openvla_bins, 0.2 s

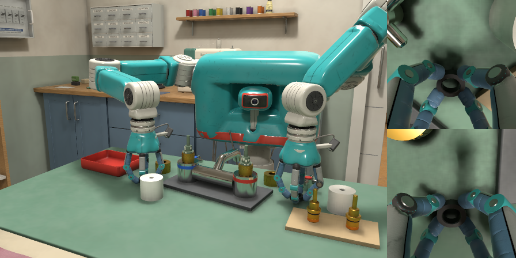R -125 127 899, 0 97 23, 5 23 -97, 24, tips 0 -18 123, 19 0 123, 0 19 122, -19 0 123. L 230 145 782, 1 97 22, 90 9 -43, 24, tips 0 17 122, 19 0 123, 0 -20 123, -19 0 123. Base. Camera 338, 0 -97 -23

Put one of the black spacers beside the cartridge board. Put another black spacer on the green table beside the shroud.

128 128 128 128 128 128 19 128 129 128 126 127 127 127 126 127 129 127 128 128 132 129 128 128 128 19 128 128 128 128 128 128 128 128 128 128 128 128 128 128 128
